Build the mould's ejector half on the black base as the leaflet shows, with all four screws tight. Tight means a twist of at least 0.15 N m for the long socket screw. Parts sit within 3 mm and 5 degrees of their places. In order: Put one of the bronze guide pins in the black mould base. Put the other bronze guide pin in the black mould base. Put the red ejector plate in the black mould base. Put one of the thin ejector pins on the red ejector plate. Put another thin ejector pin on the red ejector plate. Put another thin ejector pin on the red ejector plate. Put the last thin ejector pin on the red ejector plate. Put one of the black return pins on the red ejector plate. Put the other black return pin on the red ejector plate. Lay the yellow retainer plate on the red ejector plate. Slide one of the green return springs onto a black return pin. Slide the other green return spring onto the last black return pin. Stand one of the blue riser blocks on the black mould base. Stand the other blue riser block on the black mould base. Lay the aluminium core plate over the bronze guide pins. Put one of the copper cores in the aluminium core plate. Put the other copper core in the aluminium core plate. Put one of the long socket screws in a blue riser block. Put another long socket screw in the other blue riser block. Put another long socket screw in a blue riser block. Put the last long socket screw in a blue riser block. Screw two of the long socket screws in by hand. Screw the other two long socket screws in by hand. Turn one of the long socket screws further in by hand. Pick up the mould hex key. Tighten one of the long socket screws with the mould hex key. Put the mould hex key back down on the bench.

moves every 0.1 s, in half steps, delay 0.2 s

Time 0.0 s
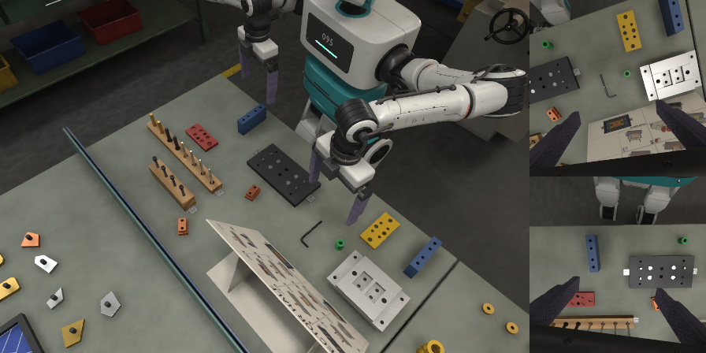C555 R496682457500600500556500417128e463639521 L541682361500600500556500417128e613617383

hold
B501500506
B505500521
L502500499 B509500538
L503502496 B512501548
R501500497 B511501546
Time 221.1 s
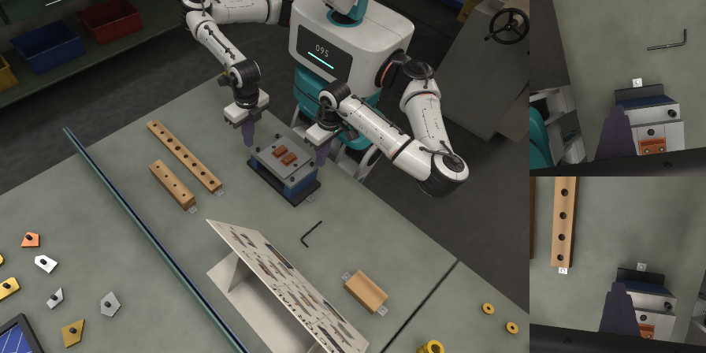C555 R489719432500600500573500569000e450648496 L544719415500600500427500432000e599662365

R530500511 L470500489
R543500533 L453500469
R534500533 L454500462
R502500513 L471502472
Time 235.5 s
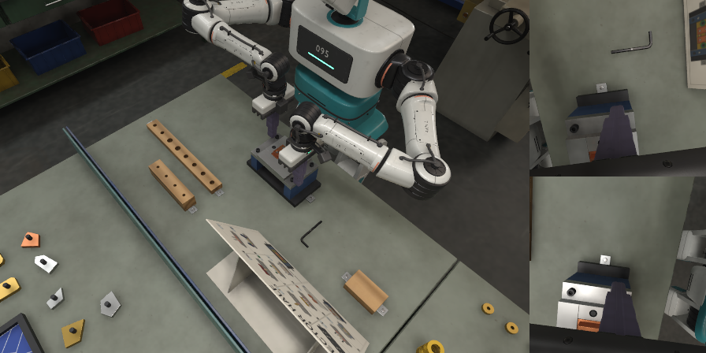C555 R508721448498600500574502568000e451646495 L526721399503600500427502432000e590664366

R507500531 L482502466e500492500
L495498485
hold
L500500497
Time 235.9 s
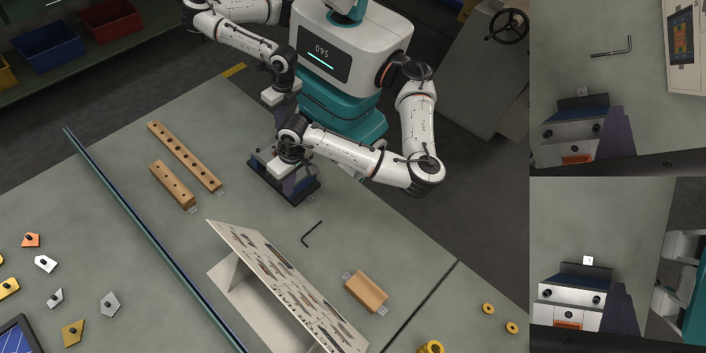C555 R513721456499600499573501568000e450646496 L518722391501600500427501432000e588663366

hold
hold
L520500520
L541500542
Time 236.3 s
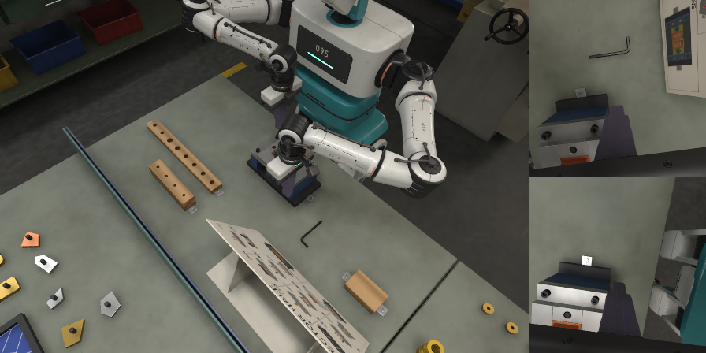C555 R513721455500600500573500568000e450646496 L518721391500600500427500432000e589663366

L556500555
L563500562
L565500563
L565500563
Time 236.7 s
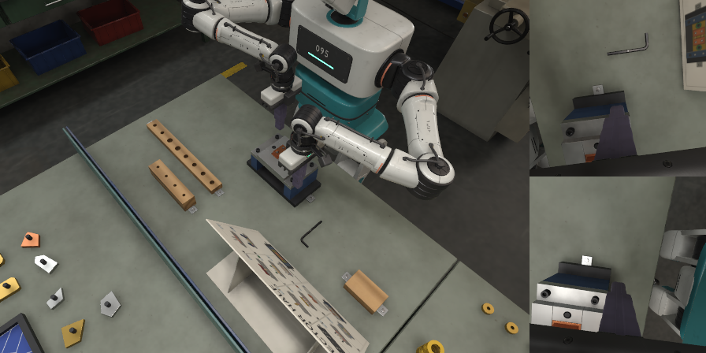C555 R513721455500600500573500568000e450646496 L529721402499600499427499432000e595663366

L560500559
L551500551
L525502538
L494502522e475492501
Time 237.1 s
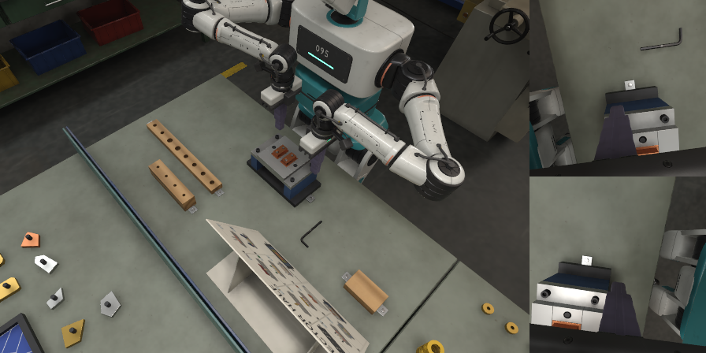C555 R513721455500600500573500568000e450646496 L542721414499600499427499432000e599664365

L467500492
L453500469
L455500460
L467500465
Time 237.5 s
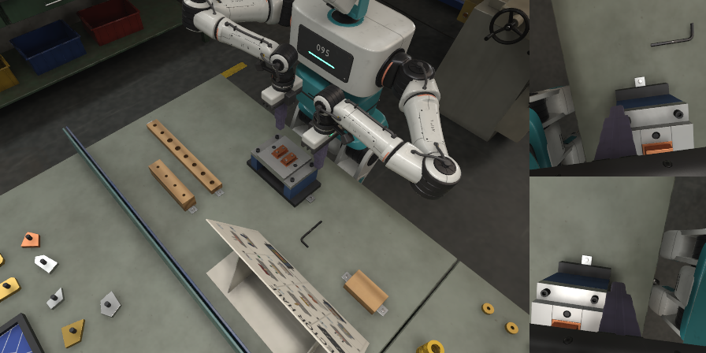C555 R514721456499600500573501568000e451646496 L542721415504600501426504433000e596663366

L512502508
L537500533
L528500538
L497500521
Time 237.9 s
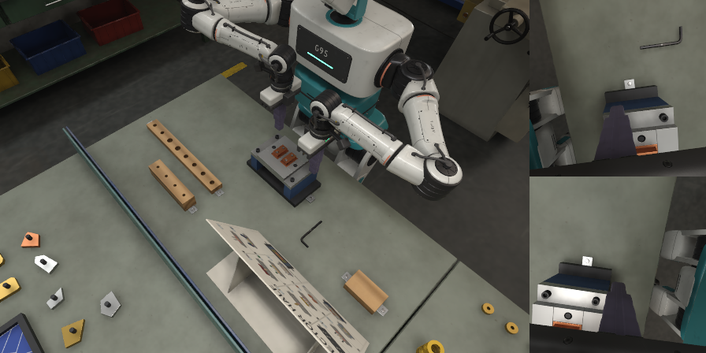C555 R513721455500600500573500568000e450646496 L542721414500600500427500432000e598663365

L468500491
L451500467
L455502457
L475500477
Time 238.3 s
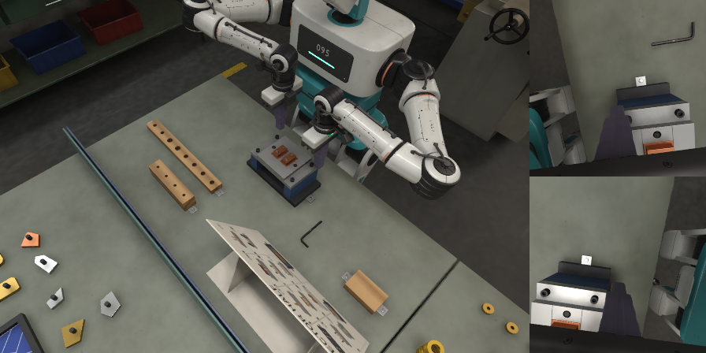C555 R514721456499600500573501568000e451646496 L541721414503600500427502432000e596663366

L510500506
L527500524
L519502527
L496500520
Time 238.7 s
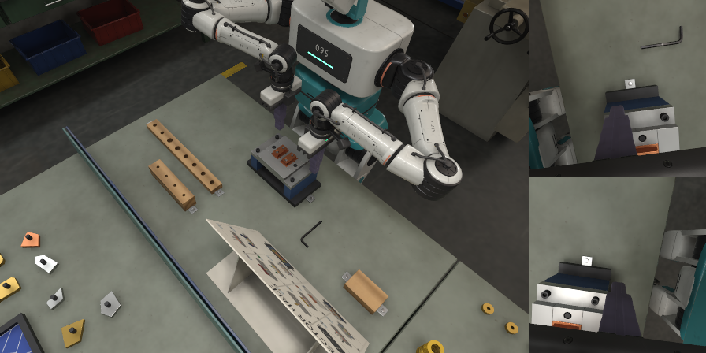C555 R513721455500600500573500568000e450646496 L541721413500600500427500432000e598663365

L473500494
L459500480
L462500471
L484500485
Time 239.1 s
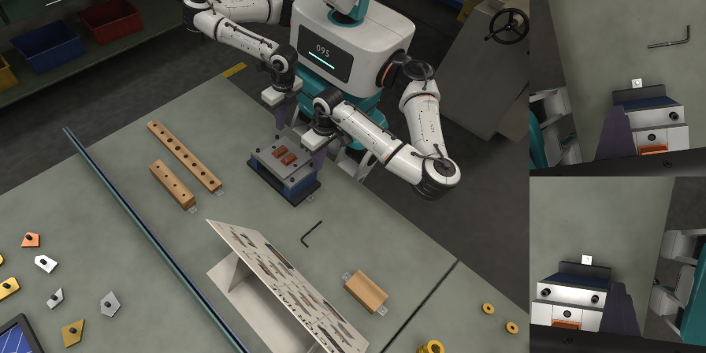C555 R514721455499600500573501568000e450646496 L540721412502600499427501431000e596663366

L512500508
L528500525
L520500529e500490500
L497500521e484490499
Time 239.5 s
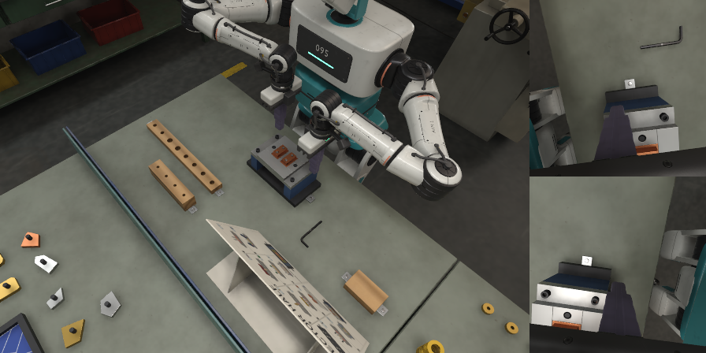C555 R513721455500600500573500568000e450646496 L541721413500600500427500432000e598664365

L474500496e480500501
L459500480
L462500471
L475500477
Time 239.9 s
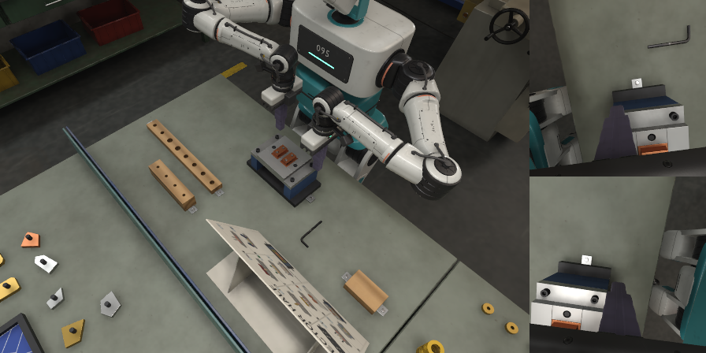C555 R514721456499600500573501568000e451646496 L541721413503600500427502432000e596663366

L510500506
L531500528
L522500530
L497500521
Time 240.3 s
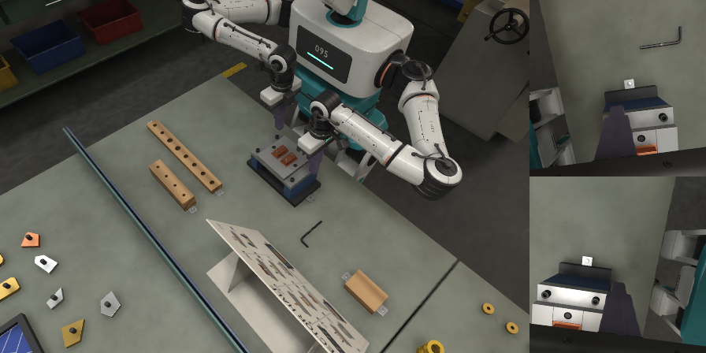C555 R513721455500600500573500568000e450646496 L541721413500600500427500431000e598663365

L474500496
L459500480
L462500471
L475502477
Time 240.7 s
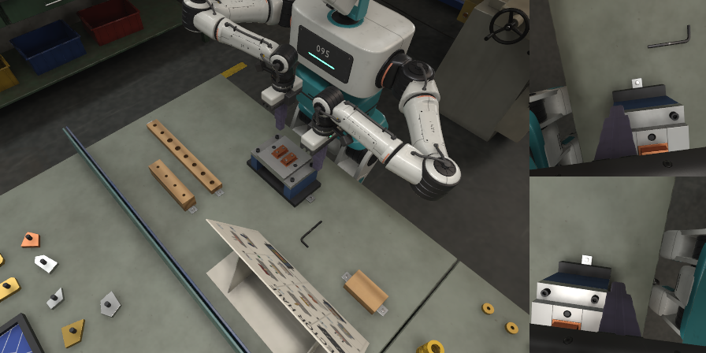C555 R514721456499600500573501568000e451646496 L541721413503600500427502432000e596663366

L510502506
L530500527
L520500531
L497500521
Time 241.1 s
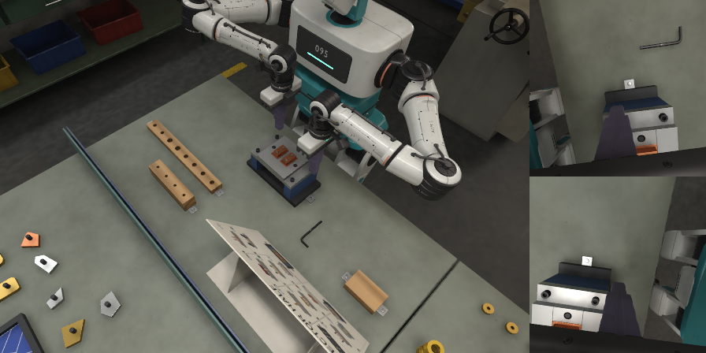C555 R513721455500600500573500568000e450646496 L541721413500600500427500431000e598663365

L474500496
L456500477
L446500452e500496500
L444502439
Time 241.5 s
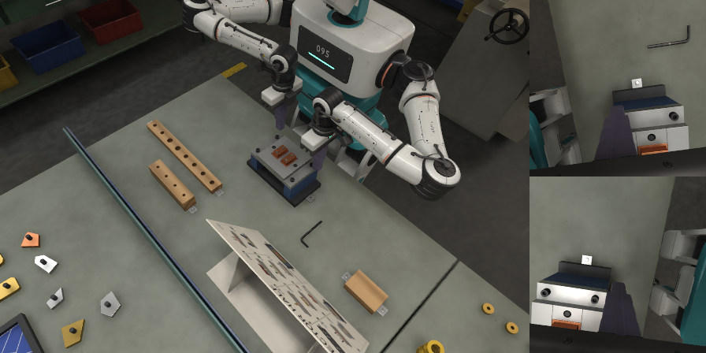C555 R514721456499600500573501568000e451646496 L541721413503600500427502432000e596664366

L478502462
hold
hold
hold
